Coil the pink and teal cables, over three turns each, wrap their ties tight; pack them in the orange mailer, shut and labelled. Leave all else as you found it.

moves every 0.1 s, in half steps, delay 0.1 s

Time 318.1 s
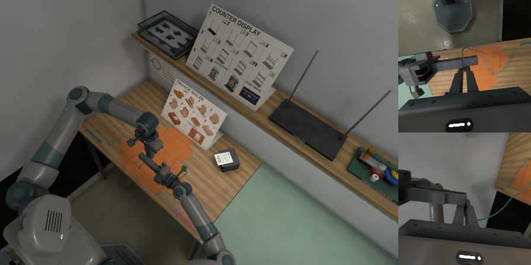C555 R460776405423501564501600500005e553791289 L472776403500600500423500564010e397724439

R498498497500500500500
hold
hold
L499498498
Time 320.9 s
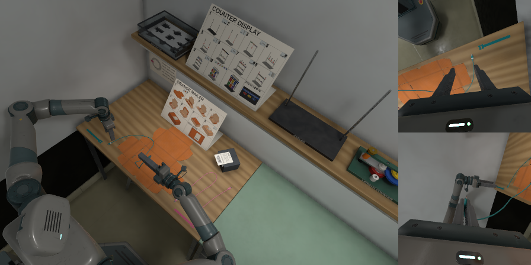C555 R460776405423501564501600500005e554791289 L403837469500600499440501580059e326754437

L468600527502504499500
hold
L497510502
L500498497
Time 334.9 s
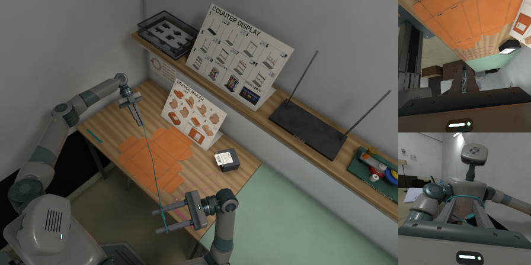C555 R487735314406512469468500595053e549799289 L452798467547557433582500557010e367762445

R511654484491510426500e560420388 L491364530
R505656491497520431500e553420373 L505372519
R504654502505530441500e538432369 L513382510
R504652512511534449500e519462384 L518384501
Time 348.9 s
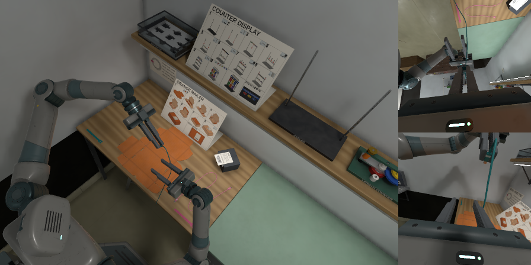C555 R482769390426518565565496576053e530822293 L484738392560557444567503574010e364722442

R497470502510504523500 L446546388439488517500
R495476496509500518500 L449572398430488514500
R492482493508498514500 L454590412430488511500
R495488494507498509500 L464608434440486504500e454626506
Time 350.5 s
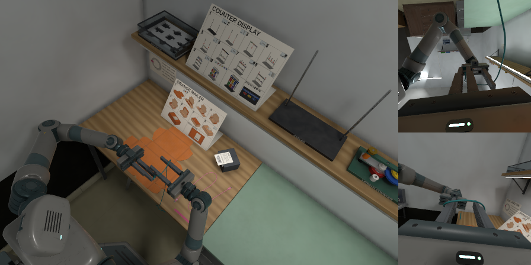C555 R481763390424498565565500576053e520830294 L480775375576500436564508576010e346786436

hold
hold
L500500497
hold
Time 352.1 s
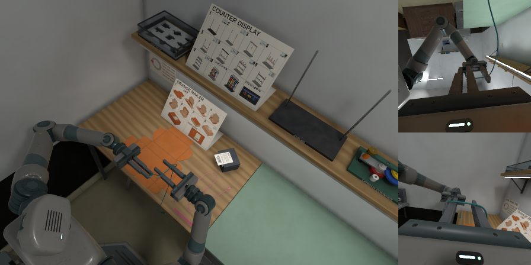C555 R486763386424498565565500576042e522830290 L473775379577501436564507577010e340786435

R576502438525496483500e513500462 L410438502
R567506450545494470500e502502483 L430414491e440456488
R558510460559494459500e495504496 L451394483e466450501
R553514464564494455500e492506503 L464386480e486456508
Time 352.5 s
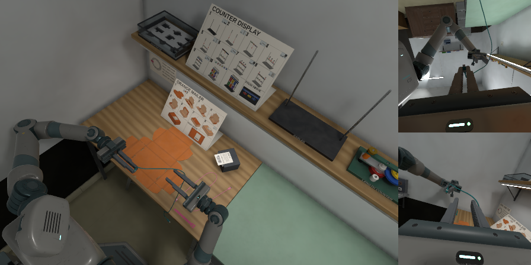C555 R499764375423497563563479575039e526830282 L458764380577501436564507577010e324779431

R549518465566494454500e492504509 L479380483e504458515
R544522466566492454500e493502513 L490378487e518456519
R539526469566492454500e494502515 L497376492e527448525
R538528473566494454500e495500516 L499376493e530442525
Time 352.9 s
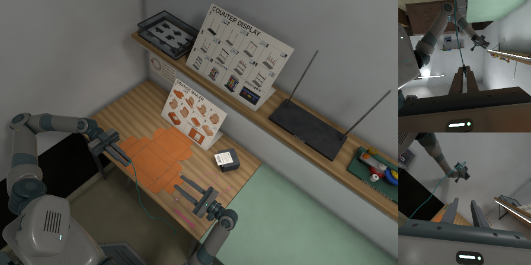C555 R507768369419495559548437561039e524831283 L454744378577502436564507577010e322771433

R533530477566494454500e494500518 L499376493e531440524
R527532479564494452500e497498515 L499376493e533440523
R519534482564494452500e510492497 L499376493e537438522
R516534485566494454500e521490478 L502376493e539436520
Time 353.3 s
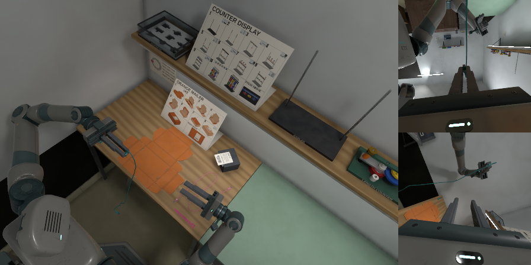C555 R513773366416496554524408532039e523831285 L454723377577501436564507577010e327760437

R511532489567494456500e520490474 L502376493e540434519
R505532491568496457500e516494478 L504376492e542434515
R499532496569496459500e503500485 L504376492e543432512
R496532498570498460500e494506495 L502376493e544430511
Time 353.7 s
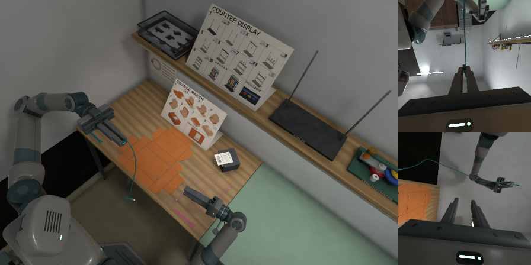C555 R515779364414499550497400493039e525830282 L455702376577501436564507576010e334748440

R494532499572496462500e494506492 L505376494e546428507
R494534499570496463500e492508496 L505376494e548428506
R492536499570496463500e497506487 L507376492e550426502
R490536500571498465500e494508492 L508376491e549426497
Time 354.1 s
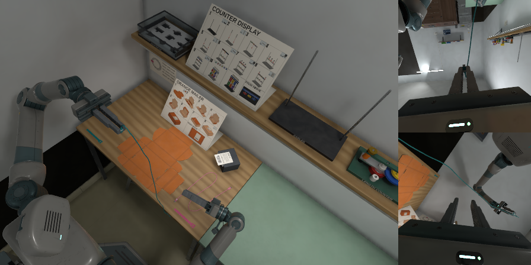C555 R514785365412498548476415453039e524831280 L456681376576501436564507576010e341735442

R484538502573498463500e497506487 L509376493e549424495
R481538505573498463500e489510499 L511378491
R478540507572496462500e489508499 L511376491
R473542508570496463500e486508501 L508368491
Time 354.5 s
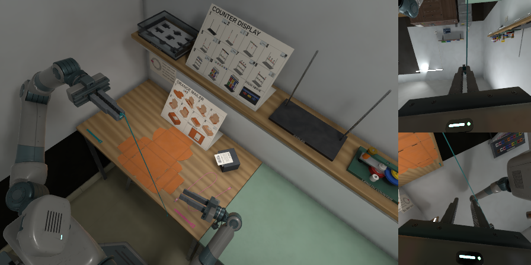C555 R512792366411498545462449423039e523833278 L458662375576504435564508576010e350721441

R467542510570496463500e481510505 L505356491
R463542511567498466500e486510498 L510382490
R475530510549498475500e495506496 L509420493
R489516506e504500495 L508460497
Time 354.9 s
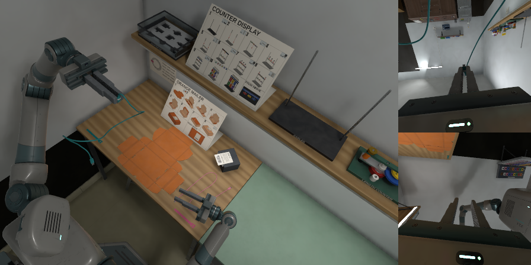C555 R506799368410499543457493410039e520835278 L459639374576501435564507576010e359706437

hold
hold
hold
hold
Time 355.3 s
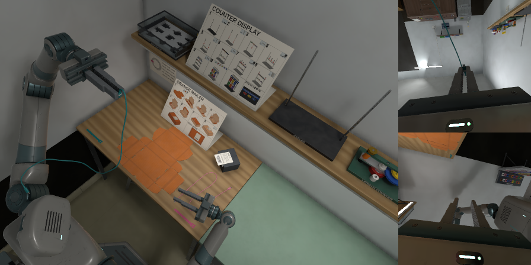C555 R506801368409500542458500409039e520835277 L460637374577501436564507576010e361703435

hold
L498498497
L498496497
hold
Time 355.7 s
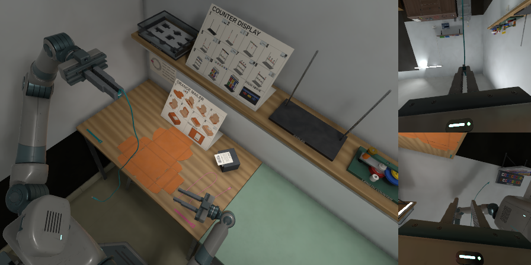C555 R506801368410500543457500410039e520835277 L460637374577501436564507576010e361703435

hold
hold
hold
hold
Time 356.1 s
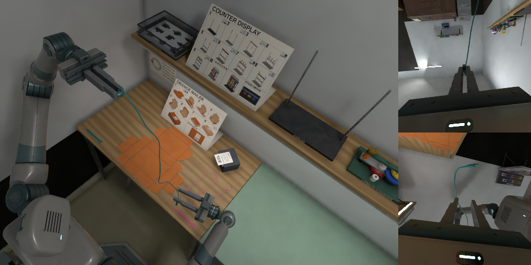C555 R506801368409500543457500409039e520835277 L460636374577501436564507576010e361703435

hold
hold
hold
hold
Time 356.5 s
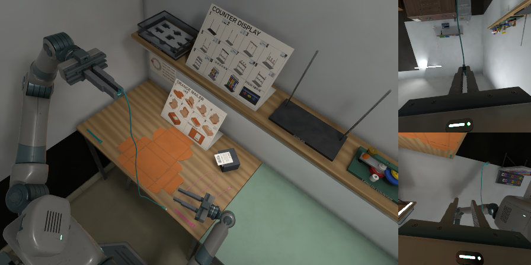C555 R506801368409500543457500409039e520835277 L460636374577501436564507576010e361703435

hold
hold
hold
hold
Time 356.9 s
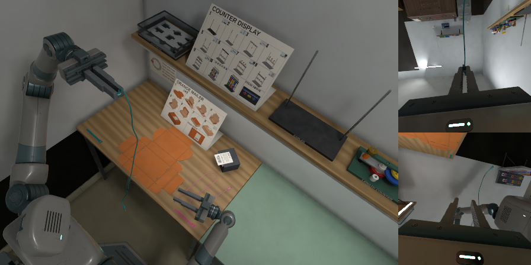C555 R506801368409500543457500409039e520835277 L460636374577501436564507576010e361703435

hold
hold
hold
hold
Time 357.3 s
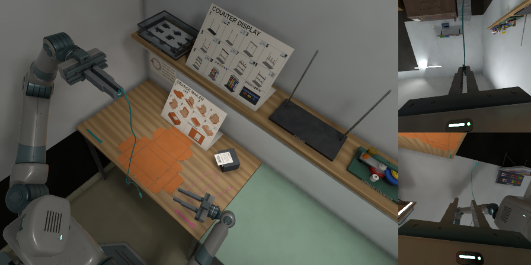C555 R506801368409500543457500409039e520835277 L460636374577501436564507576010e361703435

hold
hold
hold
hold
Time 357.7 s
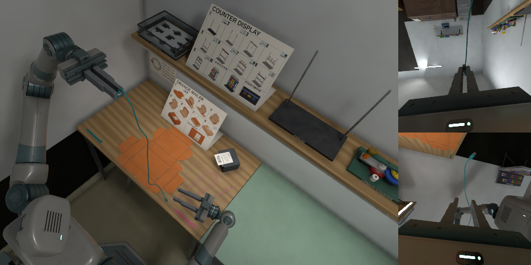C555 R506801368409500543457500409039e520835277 L460636374577501436564507576010e361703435

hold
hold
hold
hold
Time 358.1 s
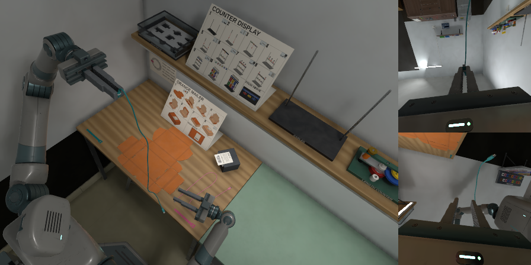C555 R506801368409500543457500409039e520835277 L460636374577501436564507576010e361703435

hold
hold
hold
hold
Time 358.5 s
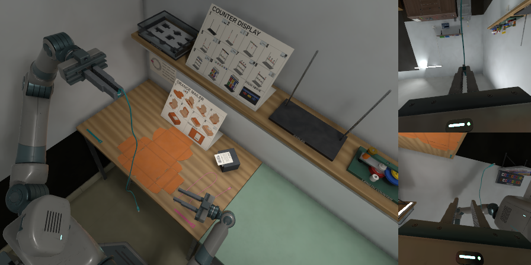C555 R506801368409500543457500409039e520835277 L460636374577501436564507576010e361703435

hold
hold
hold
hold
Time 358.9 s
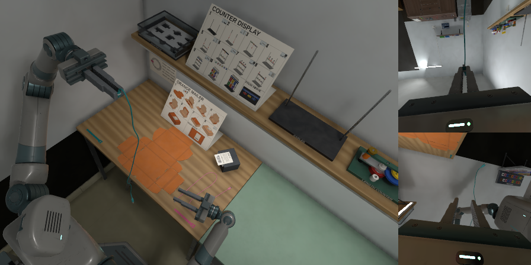C555 R506801368409500543457500409039e520835277 L460636374577501436564507576010e361703435

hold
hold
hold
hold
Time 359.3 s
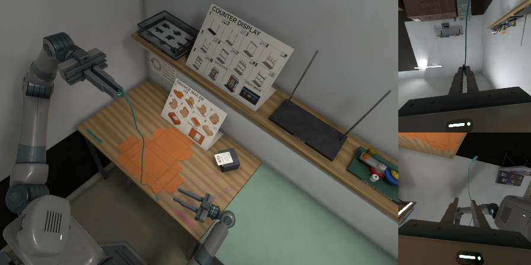C555 R506801368409500543457500409039e520835277 L460636374577501436564507576010e361703435

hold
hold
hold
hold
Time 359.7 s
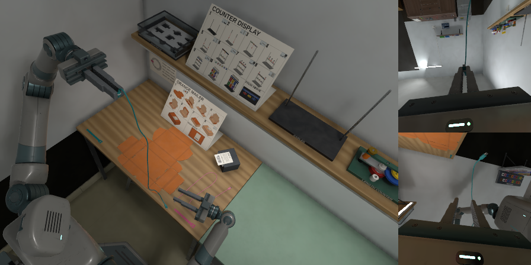C555 R506801368409500543457500409039e520835277 L460636374577501436564507576010e361703435

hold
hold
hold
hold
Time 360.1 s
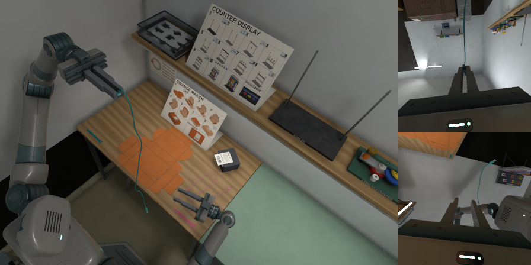C555 R506801368409500543457500409039e520835277 L460636374577501436564507576010e361703435

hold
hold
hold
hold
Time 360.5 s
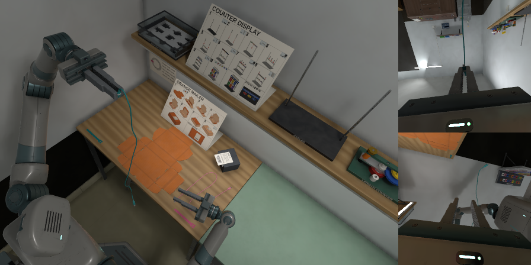C555 R506801368409500543457500409039e520835277 L460636374577501436564507576010e361703435

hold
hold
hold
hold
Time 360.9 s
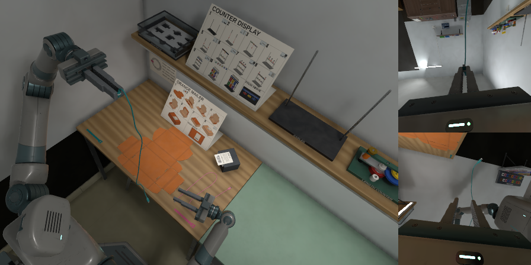C555 R506801368409500543457500409039e520835277 L460636374577501436564507576010e361703435

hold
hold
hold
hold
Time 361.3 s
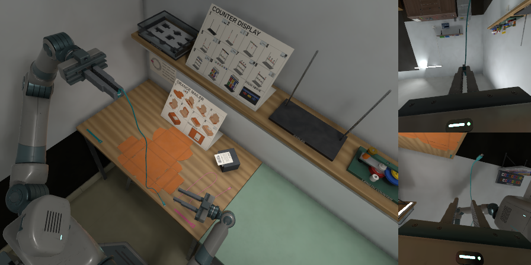C555 R506801368409500543457500409039e520835277 L460636374577501436564507576010e361703435

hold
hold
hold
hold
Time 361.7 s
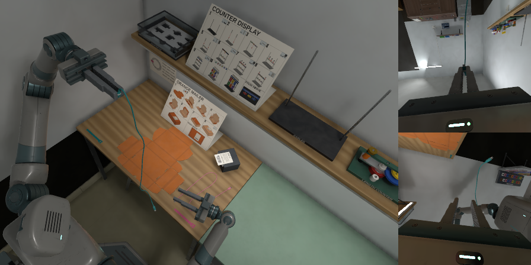C555 R506801368409500543457500409039e520835277 L460636374577501436564507576010e361703435

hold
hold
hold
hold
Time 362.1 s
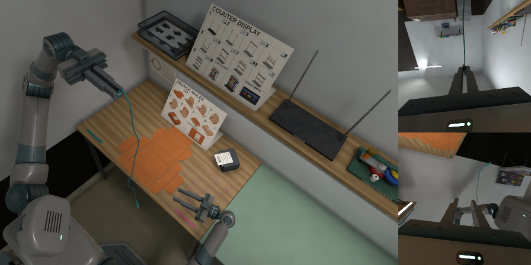C555 R506801368409500543457500409039e520835277 L460636374577501436564507576010e361703435

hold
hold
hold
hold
